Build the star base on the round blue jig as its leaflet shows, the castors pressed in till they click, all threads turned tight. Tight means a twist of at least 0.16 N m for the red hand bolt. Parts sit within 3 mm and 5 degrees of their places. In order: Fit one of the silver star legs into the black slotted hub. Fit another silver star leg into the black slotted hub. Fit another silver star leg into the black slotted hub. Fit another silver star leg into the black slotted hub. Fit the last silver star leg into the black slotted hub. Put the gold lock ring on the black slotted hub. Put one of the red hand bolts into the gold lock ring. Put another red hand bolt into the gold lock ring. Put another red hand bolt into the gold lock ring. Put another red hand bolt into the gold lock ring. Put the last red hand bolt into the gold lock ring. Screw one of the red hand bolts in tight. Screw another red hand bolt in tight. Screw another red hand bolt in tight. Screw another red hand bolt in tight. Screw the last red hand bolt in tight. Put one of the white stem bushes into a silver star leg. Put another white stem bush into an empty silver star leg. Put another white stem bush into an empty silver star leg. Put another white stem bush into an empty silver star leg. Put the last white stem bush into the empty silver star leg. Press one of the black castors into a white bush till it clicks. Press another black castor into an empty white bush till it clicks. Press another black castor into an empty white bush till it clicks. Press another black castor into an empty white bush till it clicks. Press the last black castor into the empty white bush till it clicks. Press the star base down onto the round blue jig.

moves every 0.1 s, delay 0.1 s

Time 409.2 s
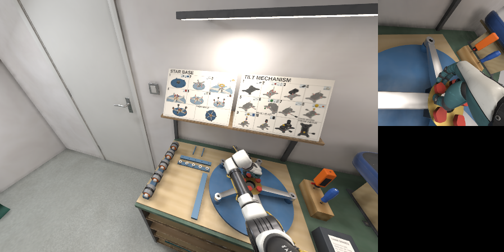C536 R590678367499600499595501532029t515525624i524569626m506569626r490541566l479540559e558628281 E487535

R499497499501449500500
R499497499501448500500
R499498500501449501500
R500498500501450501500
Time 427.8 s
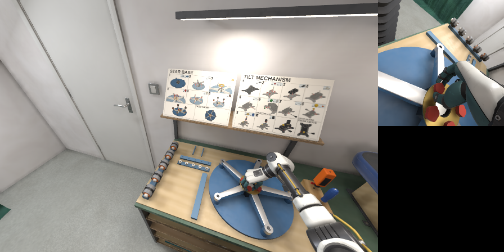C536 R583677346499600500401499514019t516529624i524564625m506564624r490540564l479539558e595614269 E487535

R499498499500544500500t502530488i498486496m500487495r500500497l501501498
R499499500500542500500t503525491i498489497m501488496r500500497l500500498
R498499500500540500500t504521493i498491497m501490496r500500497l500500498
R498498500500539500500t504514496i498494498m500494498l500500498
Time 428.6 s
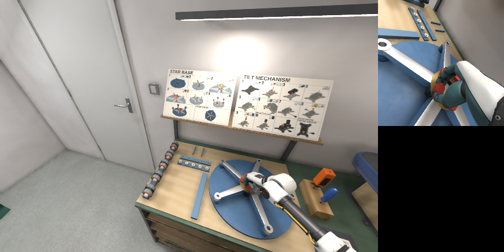C536 R583677347499600500474500597021t515529624i524564625m506565625r490540557l478540552e601615245 E487535

R499499500500550499500t503511497i499494499m500494498r500502499
R499499500500553499500t503517495i498491498m500491497
R499499500499554499500
R499499500499553499500t502516495m500492497r499501500
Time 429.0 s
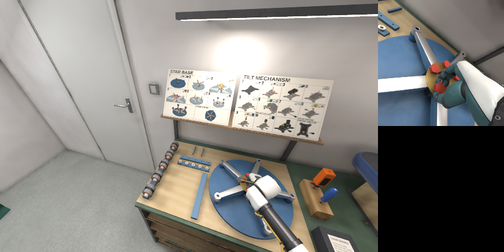C536 R583677347499600501540500592020t516530624i524565625m506565625r490542556l478541551e584629244 E487535

R500500500499554499500t502513496i499493498m500493497
R500499500499554500500t502512497m500494498
R499499499499554500500i499494498m500495498
R499499499498554500500
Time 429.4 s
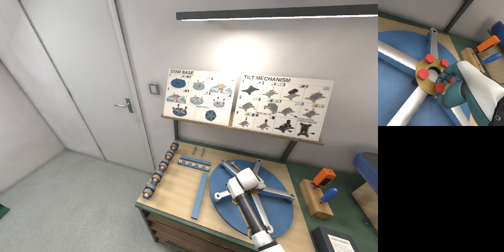C536 R584677347499600501592500540020t516529624i524564625m506564625r490543556l478541551e564636256 E487535

R499499499498552500500t501511497i499496499m500496499
R499499499499536499500t500504499i500498500m500498500
R499499499499516499500t500499500i500501500m500501500
Rt501497500i500503500m500503500
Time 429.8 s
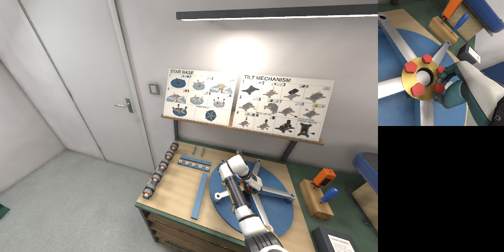C536 R584677347500600501597500474021t515529624i524564625m506565625r489543556l478541551e555633272 E487535

Rt501497500i500503500
Rm500502500
hold
Rt499499500i500501500r500498504l500499504
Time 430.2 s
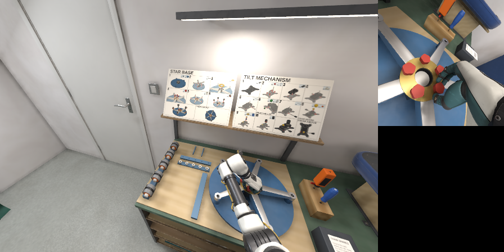C536 R583677347500600500596500471027t516525624i524567625m506568625r489543556l478541551e554633273 E487535

R499498499500492500500r500499504l500499503
R499498499501472500500m500501500r500499507l501498506
R499498499501454500500r500499505l501499504
R500498498500446500500r500499505l501499504
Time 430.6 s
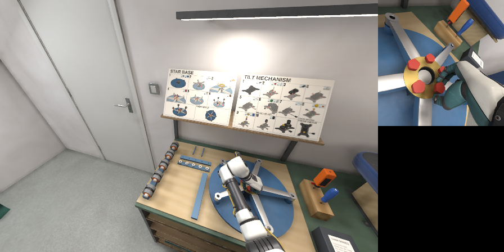C536 R583677346500600500600500496029t515525624i524568625m506569625r490541562l478539556e556634269 E487535

R500498498500444500500r500500502
R500499499501445500500r500500501
R500499500501444500500
R499498500501444500500
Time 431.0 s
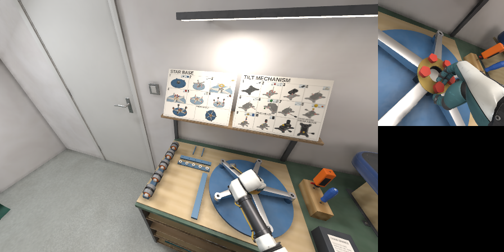C536 R583677347500600500574500567029t515525624i524568625m506569625r490540565l479539559e568636252 E487535

R499498500501445500500
R499498500501446501500r500500501
R499498500501449501500
R499497500500454501500
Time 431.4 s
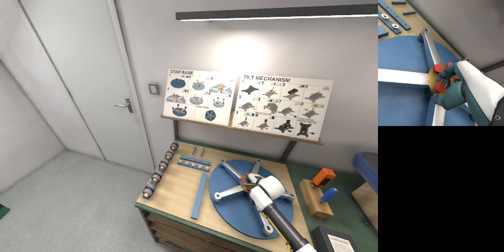C536 R583677347500600500506500600029t515525624i524569625m506569625r490540566l479539559e590625243 E487535

R500498500500459501500
R500498501500462501500
R500498501500462500500
R499498501500462500500
